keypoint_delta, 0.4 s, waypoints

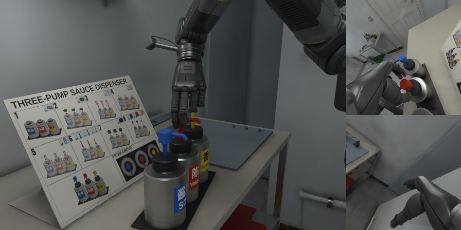R 650 51 1509, 0 100 0, -82 0 57, 96, tips 15 -12 123, 21 106 124, 4 106 125, -13 107 122, -28 104 102. L 19 215 727, -2 100 1, 9 -1 100, 46, tips 14 -16 124, 24 -77 126, 6 -77 125, -10 -41 65, -21 -39 59. Base. Camera 421, 0 27 96, 100 0 0

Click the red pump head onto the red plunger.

R501500500t500500500 L499499504530500490480499505t500500500i500500500m500500500r500500500l500500500 B500500500
